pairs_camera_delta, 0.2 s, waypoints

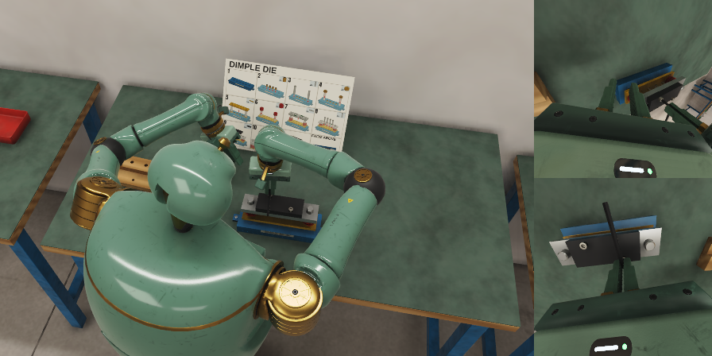R 8 33 1476, -1 61 80, -100 -6 4, 5. L -97 -53 1577, 44 72 54, 76 3 -65, 24. Base. Camera 1352, 0 -61 -79

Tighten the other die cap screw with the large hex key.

R: position x=+0 y=-4 z=-6 rotation rx=-0.1 ry=-0.1 rz=+0.1 grip=-5 | L: position x=+0 y=+0 z=+1 | base forward=+0 left=+0 turn_left=+0.0
